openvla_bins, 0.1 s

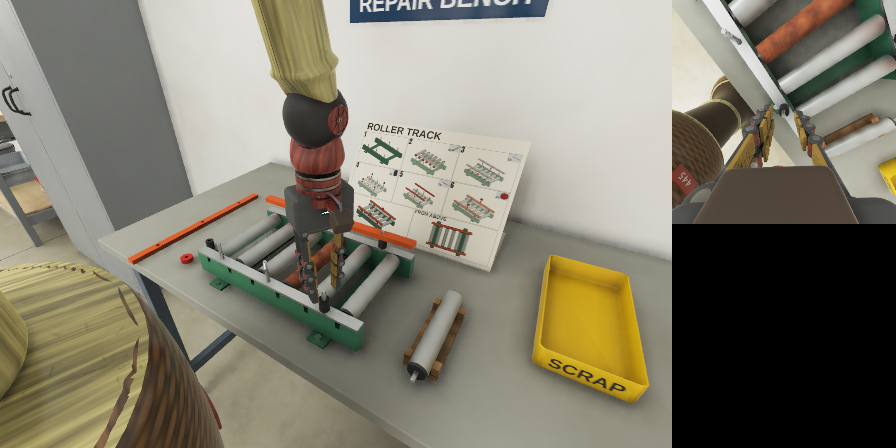R -22 99 555, 1 85 53, 90 -24 36, 34. Camera 498, -3 -85 -52

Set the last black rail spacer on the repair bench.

128 134 132 128 128 128 65
